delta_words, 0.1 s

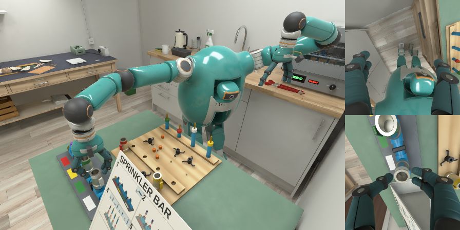R -253 496 424, 0 100 -2, 86 2 52, 38, tips 0 -28 146, 12 27 147, -12 27 147. L 460 304 775, 0 100 0, -94 0 -34, 126, tips 0 75 145, 12 -74 147, -12 -74 147. Base. Camera 635, 1 53 84, 100 -2 0

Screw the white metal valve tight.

R right 0 ccw 1 close 1t500500500i500500500m500500500 L right 0
